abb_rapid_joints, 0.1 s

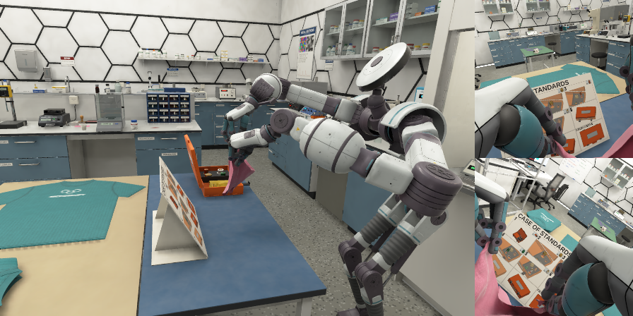R joints 136 29 -95 102 70 -64 61, 782 71 1154, 10 6 -99, 93 35 11, 0, tips 19 52 153, 34 64 155, 8 69 154. L joints 98 63 -57 110 70 -58 55, 786 236 1115, 13 -46 -88, -99 -2 -14, 0, tips 14 -58 151, 32 -57 153, 9 -56 79. Torso joints 423. Base. Camera 903 1322 1445, -10 -95 -28, -99 10 3
T_ROB_R: MoveAbsJ [135.9,28.9,-95.3,101.7,69.6,-64.0,60.6], vmax, fine, tool0;
T_ROB_R: g_MoveTo 0.0;
T_ROB_R: Set_thumb [19.3,51.6,152.7];
T_ROB_R: Set_index [34.0,63.5,155.2];
T_ROB_R: Set_middle [8.5,69.3,153.6];
T_ROB_L: MoveAbsJ [98.0,62.5,-56.6,109.7,70.4,-57.6,54.8], vmax, fine, tool0;
T_ROB_L: g_MoveTo 0.0;
T_ROB_L: Set_thumb [13.6,-57.6,150.6];
T_ROB_L: Set_index [32.0,-56.8,152.9];
T_ROB_L: Set_middle [8.7,-55.8,78.9];
Set_torso [422.9];
Set_base [0.0,0.0,0.0];

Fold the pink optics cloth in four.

T_ROB_R: MoveAbsJ [134.2,29.8,-94.9,102.3,69.8,-59.7,55.6], vmax, fine, tool0;
T_ROB_R: Set_thumb [23.5,68.7,146.5];
T_ROB_R: Set_index [31.2,53.7,151.4];
T_ROB_R: Set_middle [8.2,63.2,151.1];
T_ROB_L: MoveAbsJ [104.0,59.3,-57.7,106.9,71.8,-67.4,46.6], vmax, fine, tool0;
T_ROB_L: Set_thumb [22.8,-69.3,146.1];
T_ROB_L: Set_index [28.5,-44.4,146.8];
T_ROB_L: Set_middle [8.7,-55.6,78.9];
